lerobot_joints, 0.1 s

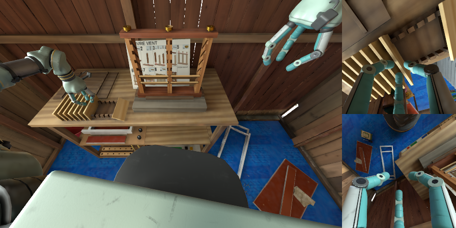R joints 131 40 -107 86 -106 129 143, 486 -258 386, 0 -1 -100, 82 58 -1, 49, tips 0 -33 147, 28 16 147, -28 16 147. L joints 105 70 -118 77 -110 93 -101, 468 554 94, 0 0 -100, 20 -98 0, 26, tips 0 21 146, 18 -10 147, -18 -11 147. Torso joints 295. Base. Camera 99 13 562, 60 10 -80, 16 -99 0
{"right_j1.pos": 131.1, "right_j2.pos": 39.6, "right_j3.pos": -107.4, "right_j4.pos": 85.7, "right_j5.pos": -106.1, "right_j6.pos": 128.6, "right_j7.pos": 143.0, "right_grip.pos": 34, "right_thumb_x.pos": 0.0, "right_thumb_y.pos": -32.5, "right_thumb_z.pos": 146.6, "right_index_x.pos": 28.3, "right_index_y.pos": 16.1, "right_index_z.pos": 146.6, "right_middle_x.pos": -27.8, "right_middle_y.pos": 15.8, "right_middle_z.pos": 146.5, "left_j1.pos": 105.2, "left_j2.pos": 69.6, "left_j3.pos": -117.8, "left_j4.pos": 77.4, "left_j5.pos": -109.8, "left_j6.pos": 93.2, "left_j7.pos": -100.9, "left_grip.pos": 18, "left_thumb_x.pos": 0.0, "left_thumb_y.pos": 21.1, "left_thumb_z.pos": 146.3, "left_index_x.pos": 17.9, "left_index_y.pos": -10.4, "left_index_z.pos": 146.5, "left_middle_x.pos": -18.3, "left_middle_y.pos": -10.5, "left_middle_z.pos": 146.7, "t1.pos": 294.8, "forward.pos": 0.0, "left.pos": 0.0, "turn_left.pos": 0.0}

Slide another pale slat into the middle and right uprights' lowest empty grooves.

{"right_j1.pos": 131.1, "right_j2.pos": 39.6, "right_j3.pos": -107.3, "right_j4.pos": 85.7, "right_j5.pos": -106.1, "right_j6.pos": 128.6, "right_j7.pos": 143.0, "right_grip.pos": 34, "right_thumb_x.pos": 0.0, "right_thumb_y.pos": -33.1, "right_thumb_z.pos": 146.7, "right_index_x.pos": 28.6, "right_index_y.pos": 15.4, "right_index_z.pos": 146.5, "right_middle_x.pos": -28.3, "right_middle_y.pos": 15.3, "right_middle_z.pos": 146.5, "left_j1.pos": 103.1, "left_j2.pos": 69.5, "left_j3.pos": -117.4, "left_j4.pos": 77.1, "left_j5.pos": -109.1, "left_j6.pos": 91.1, "left_j7.pos": -100.1, "left_grip.pos": 18, "left_thumb_x.pos": 0.0, "left_thumb_y.pos": 21.8, "left_thumb_z.pos": 146.9, "left_index_x.pos": 18.7, "left_index_y.pos": -10.9, "left_index_z.pos": 146.4, "left_middle_x.pos": -18.1, "left_middle_y.pos": -10.3, "left_middle_z.pos": 146.6, "t1.pos": 294.7, "forward.pos": -0.2, "left.pos": 0.0, "turn_left.pos": 0.0}
